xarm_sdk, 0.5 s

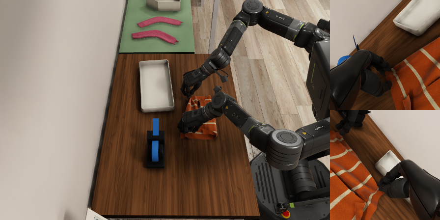R 618 -92 43, 21 1 -98, 91 37 20, 0, tips 16 42 125, 25 49 125, 6 50 125, -10 43 56, -22 42 51. L 614 108 37, 9 1 -100, -99 6 -9, 23, tips 14 -28 123, 27 -64 127, 4 -66 127, -10 -41 62, -22 -40 57. Base. Camera 664 954 1078, 4 -68 -74, -100 -5 -1
right.set_servo_cartesian([617.9, -92.5, 42.6, 168.6, 3.6, 111.3])
right.set_gripper_position(0)
right.move_thumb(15.9, 42.4, 124.7)
right.move_index(24.6, 48.6, 125.2)
right.move_middle(5.7, 49.7, 125.0)
right.move_ring(-9.8, 42.9, 55.7)
right.move_little(-22.1, 41.8, 50.9)
left.set_servo_cartesian([614.4, 108.3, 36.5, -175.1, 1.1, -93.5])
left.set_gripper_position(200)
left.move_thumb(14.0, -27.7, 123.2)
left.move_index(26.7, -64.3, 127.5)
left.move_middle(4.4, -66.1, 126.6)
left.move_ring(-9.8, -41.3, 62.4)
left.move_little(-21.9, -40.3, 57.3)
base.move(0.0, 0.0, 0.0)

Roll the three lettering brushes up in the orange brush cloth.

right.set_servo_cartesian([617.9, -92.4, 42.6, 168.5, 3.6, 111.3])
right.move_thumb(21.4, 86.2, 96.2)
right.move_index(15.5, 26.6, 113.2)
right.move_middle(3.6, 28.7, 110.9)
right.move_ring(-9.9, 43.1, 55.6)
right.move_little(-21.8, 41.8, 50.8)
left.set_servo_cartesian([627.1, 105.6, 22.4, -180.3, -0.2, -88.6])
left.set_gripper_position(227)
left.move_thumb(14.9, -26.1, 123.4)
left.move_index(25.3, -67.8, 126.3)
left.move_middle(5.3, -67.5, 126.3)
left.move_ring(-9.8, -40.2, 65.2)
left.move_little(-21.0, -39.3, 59.2)
base.move(0.2, 0.2, 0.0)
